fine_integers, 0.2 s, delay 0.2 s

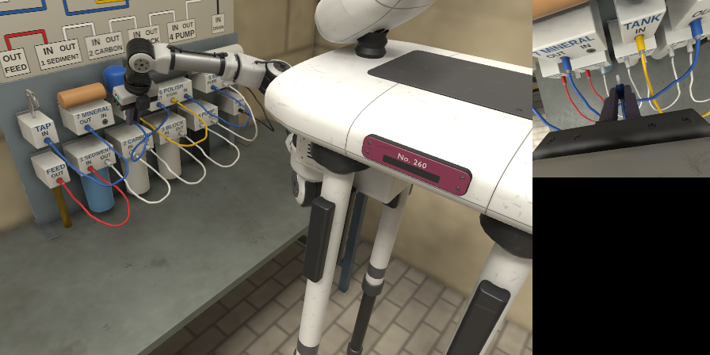R 813 108 357, 42 -1 -91, -3 -100 0, 12. Base. Camera -154 637 855, 54 -63 -55, -74 -67 3
81348,10826,35663,30616,-458,6747,1220,0,0,0

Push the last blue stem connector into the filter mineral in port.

83771,11004,35295,30657,-235,6990,20,-7,1,-1
